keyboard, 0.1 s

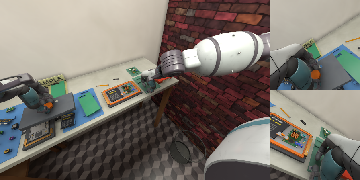R 76 408 426, 0 100 0, -44 0 90, 5, tips 25 40 134, 26 78 135, 8 54 93. L -360 310 225, 1 100 3, 53 2 -85, 27, tips 21 -35 153, 34 -83 155, 9 -83 154. Base. Camera 428, 0 70 71, 100 0 0

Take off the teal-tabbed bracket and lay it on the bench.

R> a11 r7 w5 e1 x1 L> x15
